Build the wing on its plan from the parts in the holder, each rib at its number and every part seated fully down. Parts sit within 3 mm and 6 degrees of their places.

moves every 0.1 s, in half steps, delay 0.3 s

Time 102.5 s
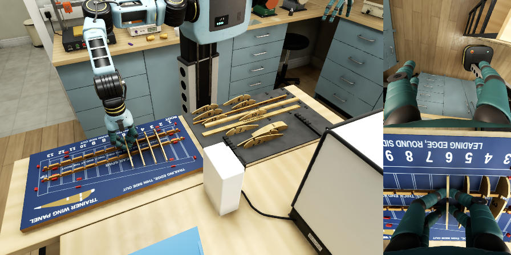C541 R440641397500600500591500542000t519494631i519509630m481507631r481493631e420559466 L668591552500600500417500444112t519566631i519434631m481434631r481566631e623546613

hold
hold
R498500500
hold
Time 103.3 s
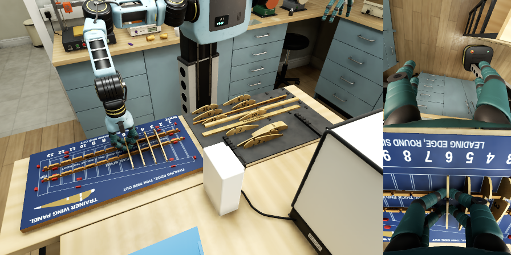C541 R440642397500600500591500541000t519494631i519509630m481508631r481492631e420559466 L668591552500600500417500444112t519566631i519434631m481434631r481566631e623546613

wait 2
Rr500517491
Rt500505498i500491496m500491496r500508496
Rt500499500i500501500m500501500r500499500
Rt500498500i500502500m500503500r500498500
Rt500496500i500504500m500504500r500496500
Rt500494500i500505500m500505500r500495500
Rt500494500i500505500
R500498502t500496500i500501500m500502500
Rt500499500
hold
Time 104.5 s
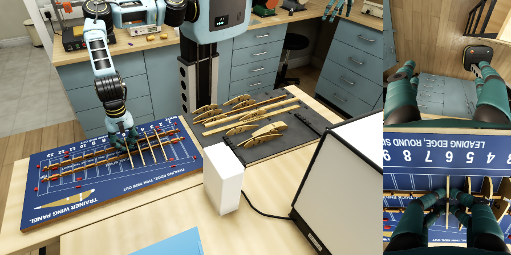C541 R440642397500600500591500541009t519489631i519513631m481512631r481488631e420559466 L668591552500600500417500444112t519566631i519434631m481434631r481566631e623546613

hold
R500498502
R500494502
R500484502
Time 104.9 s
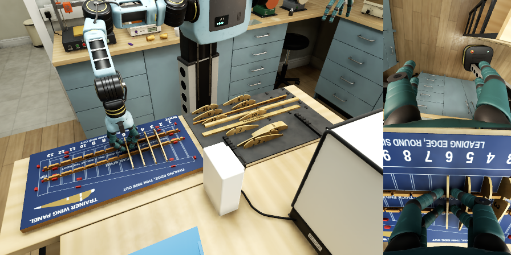C541 R440642397500600500591500541011t519486631i519514631m481514631r481486631e420559466 L668591552500600500417500444112t519566631i519434631m481434631r481566631e623546613

R500472502
R500464502
R500464502
R511472506500494500500
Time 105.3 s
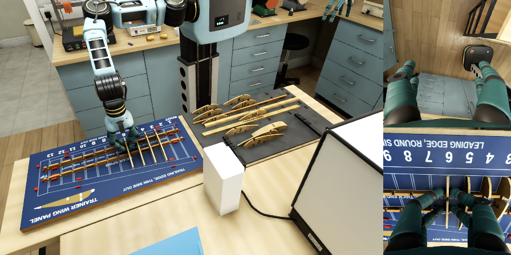C541 R440641397500600500591500541011t519486631i519513631m481514631r481486631e420559466 L668591552500600500417500444112t519566631i519434631m481434631r481566631e623546613

R527484509500484500500
R551494513500472500500
R572498516500462500500
R590500519500456500500
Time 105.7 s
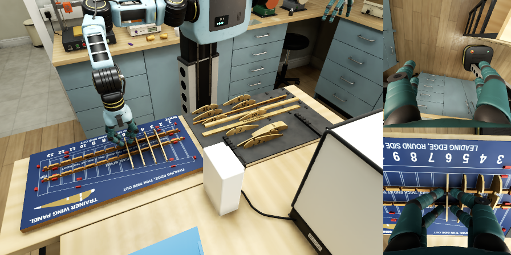C541 R441635398500600500590500543011t519486631i519513631m481514631r481486631e419558468 L668591552500600500417500444112t519566631i519434631m481434631r481566631e623546613

R603500524500454500500
R609500525500454500500
R611498525500454498500
R613498525500454498500
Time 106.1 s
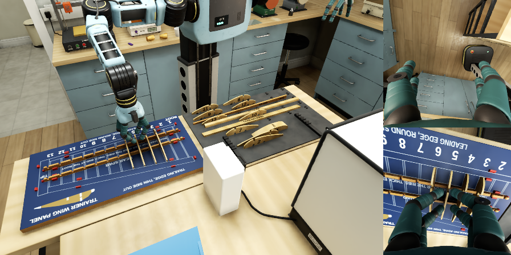C541 R454635400499600500579501562011t519486631i519513631m481514631r481486631e421559465 L668591552500600500417500444112t519566631i519434631m481434631r481566631e623546613

R613498525500454498500
R613500525500454498500
R611500525500454500500
R611500527500454500500
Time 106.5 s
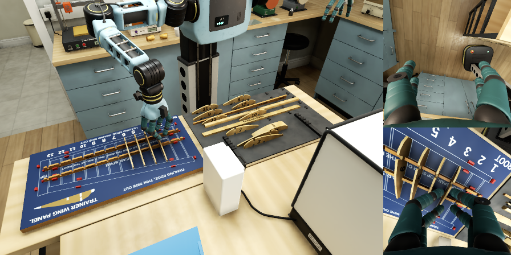C541 R471634404499600500562501579011t519486631i519513631m481514631r481486631e423561460 L668591552500600500417500444112t519566631i519434631m481434631r481566631e623546613

R611498527500454498500
R611498525500456498500
R611500525500456498500e566528444
R613500525500456498500e572526445
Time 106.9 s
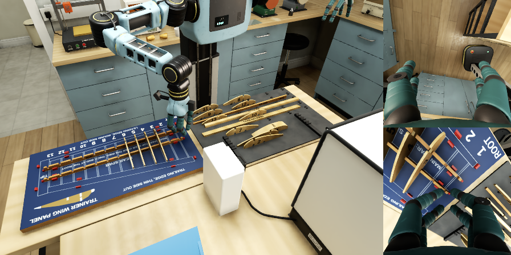C541 R490635408499600500538501593011t519486631i519513631m481514631r481486631e430566452 L668591552500600500417500444112t519566631i519434631m481434631r481566631e623546613

R611498525500454498500e578522448
R607498524500454500500
R600498523500454500500
R588500521498454498500
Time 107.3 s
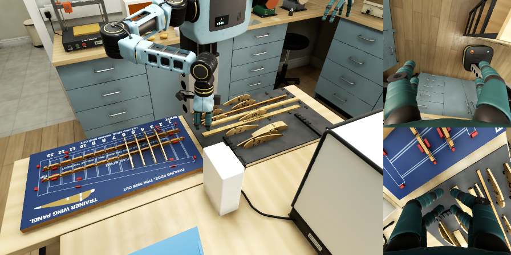C541 R510635412500600500512500599011t519486631i519513631m481514631r481486631e440571442 L668591552500600500417500444112t519566631i519434631m481434631r481566631e623546613

R574500519498454498500
R558506516500458498500
R545516512500468498500
R533520508500478498500
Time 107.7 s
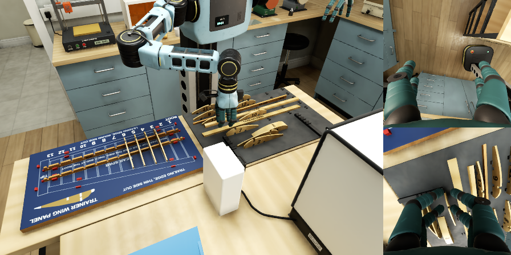C541 R528634416499600500484500599011t519486631i519513631m481514631r481486631e454575435 L668591552500600500417500444112t519566631i519434631m481434631r481566631e623546613

R521518506
R511510504
hold
hold
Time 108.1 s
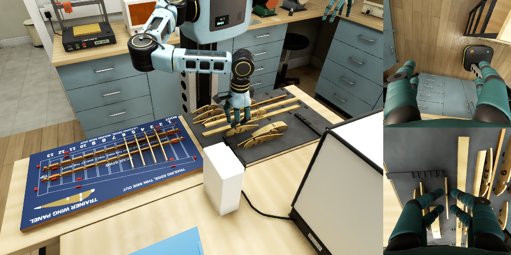C541 R537637418500600500464500593011t519486631i519513631m481514631r481486631e462577433 L668591552500600500417500444112t519566631i519434631m481434631r481566631e623546613

hold
hold
hold
hold
R496500499
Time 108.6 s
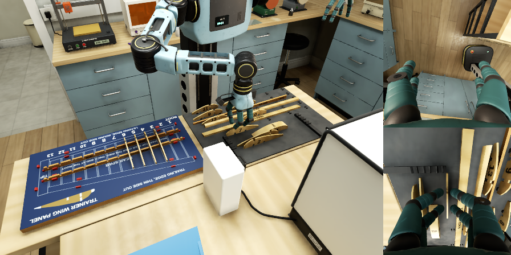C541 R539638418500600500462500593011t519486631i519513631m481514631r481486631e463578432 L668591552500600500417500444112t519566631i519434631m481434631r481566631e623546613

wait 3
R498508502
R497518504
R497526504
R498530502
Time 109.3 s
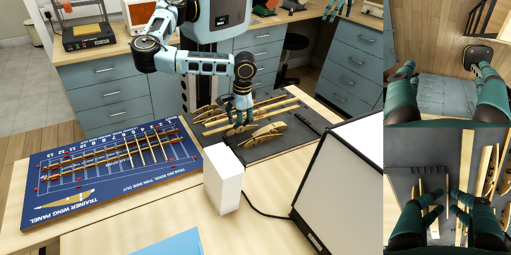C541 R538638418500600500462500593011t519486631i519513631m481514631r481486631e463578432 L668591552500600500417500444112t519566631i519434631m481434631r481566631e623546613

R498528500
R498522500
R498514502
hold
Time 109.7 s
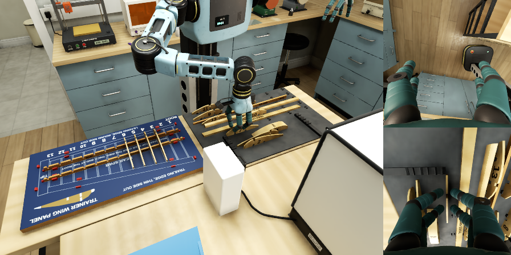C541 R538643418500600500462500593011t519486631i519513631m481514631r481486631e463579433 L668591552500600500417500444112t519566631i519434631m481434631r481566631e623546613

hold
hold
Rt500505500i500496501m500495500r500505500
R498498500
